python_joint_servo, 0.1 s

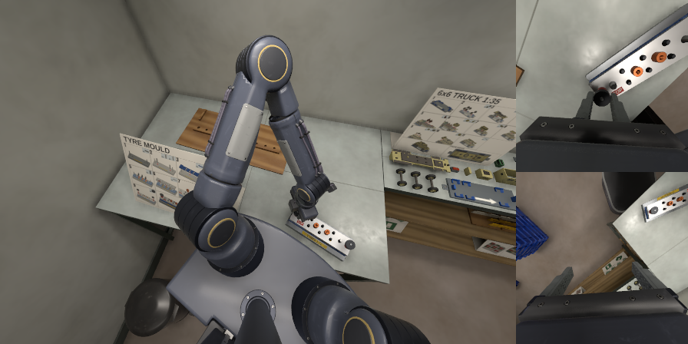R joints -16 -3 -39 97 -21 77 -4, 331 -431 1158, 1 0 -100, 29 96 0, 110. L joints -7 55 26 128 -79 40 -117, 291 42 865, 0 0 -100, -63 -78 0, 30. Torso joints 582. Base. Head 35 61. Camera 26 36 1577, 39 27 -88, 57 -82 0
right.servo_j([-0.274, -0.052, -0.689, 1.694, -0.360, 1.347, -0.064])
right.gripper.move(0.110)
left.servo_j([-0.116, 0.955, 0.451, 2.242, -1.373, 0.697, -2.036])
left.gripper.move(0.030)
torso.move(0.582)
base.move(0.000, 0.000, 0.000)
head.move(0.603, 1.073)

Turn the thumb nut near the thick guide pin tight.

right.servo_j([-0.274, -0.051, -0.689, 1.693, -0.359, 1.347, -0.064])
left.servo_j([-0.116, 0.956, 0.450, 2.240, -1.371, 0.698, -2.042])
left.gripper.move(0.040)
head.move(0.601, 1.071)
